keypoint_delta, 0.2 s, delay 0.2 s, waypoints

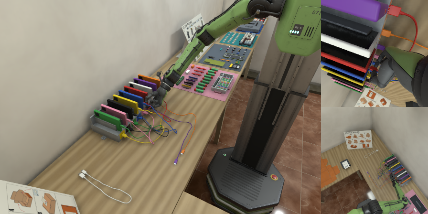R -102 699 889, -76 0 -65, 0 100 0, 4, tips 18 33 106, 18 59 107, 7 45 62, -10 43 56. Base. Camera 789, -2 63 78, 100 2 0

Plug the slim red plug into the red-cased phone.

R499498498500508499500499500t500500500m500500500r500500500 B500500500
